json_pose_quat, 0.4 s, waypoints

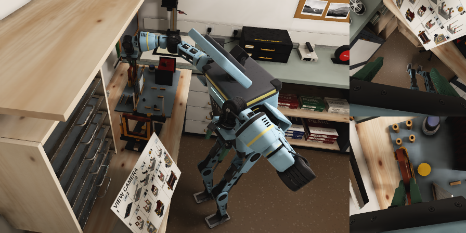R 401 -756 155, -12 -22 -97, -87 50 0, 11. L 317 289 353, 26 0 -97, 0 -100 0, 110. Base. Camera 760 878 1175, -30 -67 -68, -93 37 3
{"right": {"position": [0.401, -0.756, 0.155], "rotation": [0.108, 0.497, -0.859, 0.064], "gripper": 0.011}, "left": {"position": [0.317, 0.289, 0.353], "rotation": [0.001, 0.991, -0.001, 0.131], "gripper": 0.110}, "base": [0.000, 0.000, 0.000]}

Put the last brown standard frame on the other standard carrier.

{"right": {"position": [0.402, -0.752, 0.309], "rotation": [0.104, 0.513, -0.850, 0.061], "gripper": 0.000}}
